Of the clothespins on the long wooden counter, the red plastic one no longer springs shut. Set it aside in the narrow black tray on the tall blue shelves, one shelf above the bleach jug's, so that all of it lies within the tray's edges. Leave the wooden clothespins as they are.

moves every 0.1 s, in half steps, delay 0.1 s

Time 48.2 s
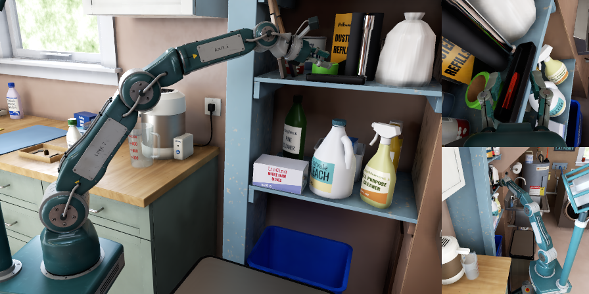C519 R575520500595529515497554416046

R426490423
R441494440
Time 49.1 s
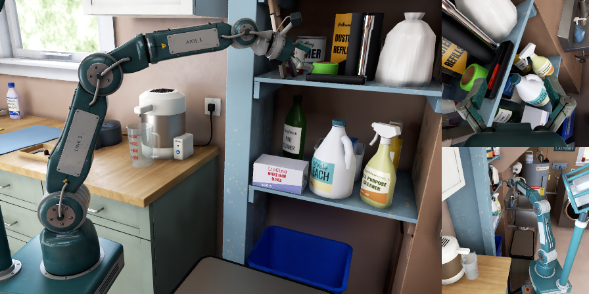C519 R561519486594530515496554416070

R497496502
hold
R497496499
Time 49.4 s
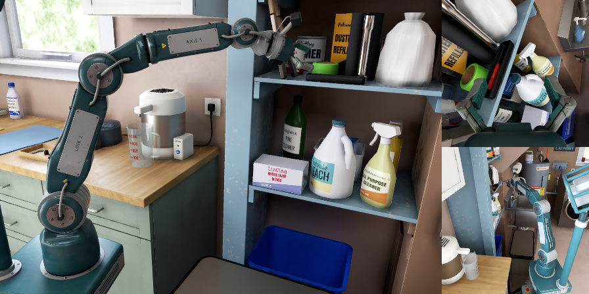C519 R561519487594530515496554416070

hold
hold
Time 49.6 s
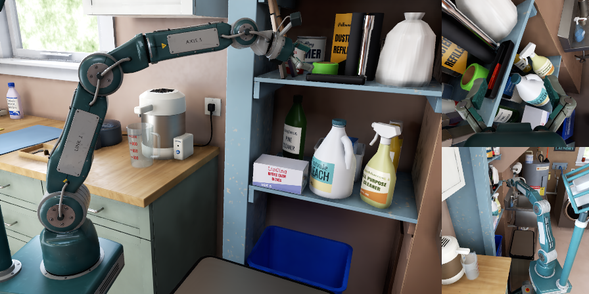C519 R561519487594530515496554416070

hold
hold
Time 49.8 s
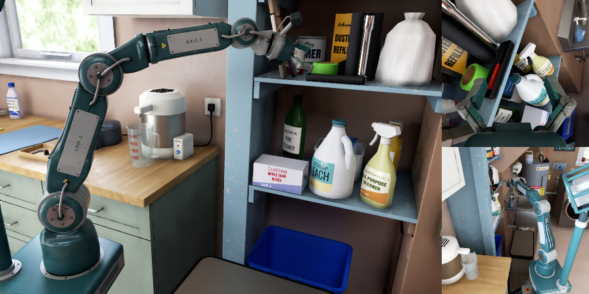C519 R561519487594530515496554416070

hold
hold
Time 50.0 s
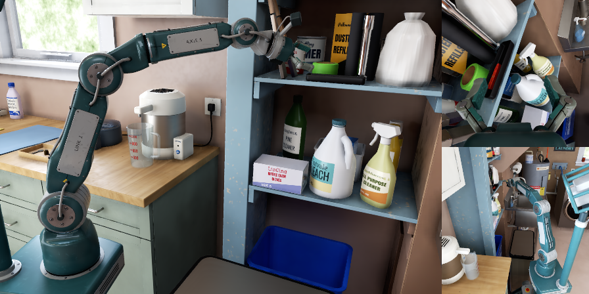C519 R561519487594530515496554416070

hold
hold
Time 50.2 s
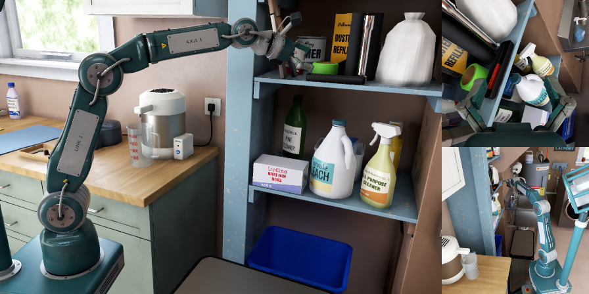C519 R561519487594530515496554416070

done
